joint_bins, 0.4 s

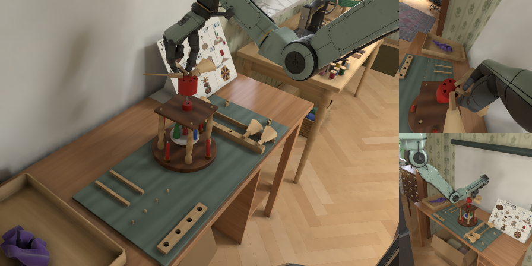R joints 6 33 79 37 -102 -58, 669 66 306, -11 3 -99, 42 91 -2, 10, tips 19 35 148, 21 75 150, 8 54 79, -13 50 72. Torso joints 828. Base. Camera 30 777 821, 48 -62 -62, -75 -66 8

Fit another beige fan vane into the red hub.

134 125 153 133 111 148 18 129 129 128 128 129 128 128 126 132 128 127 132 128 128 128 128
